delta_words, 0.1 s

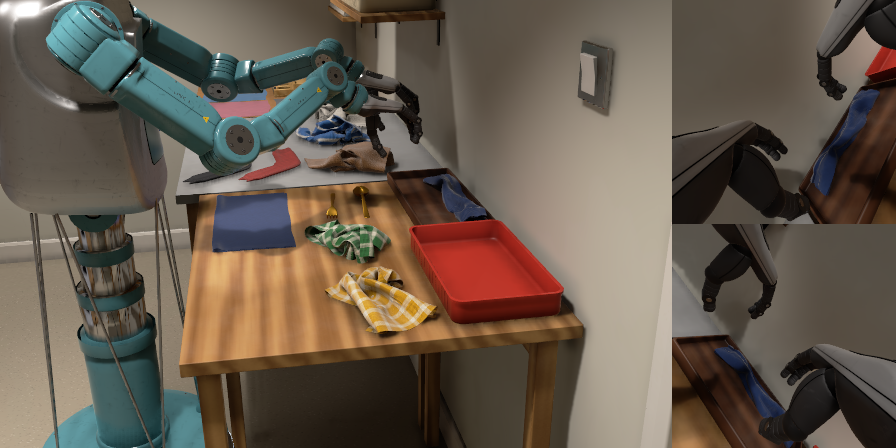R 118 446 1595, 31 95 5, 89 -30 34, 63, tips 15 11 124, 21 90 125, 4 87 125. L 128 432 1758, 32 95 4, -93 31 18, 64, tips 15 -10 124, 21 -89 126, 4 -89 126. Base. Camera 603, -1 37 93, 100 3 0

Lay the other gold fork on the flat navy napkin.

R left 27 down 11 away 4 tipaway 1 cw 4 tipleft 4 close 22t500512500i500487500m500488500 L left 11 down 3 away 12 tipnear 2 ccw 1 tipleft 2 close 13t500495500i500506500m500505500 B500500500
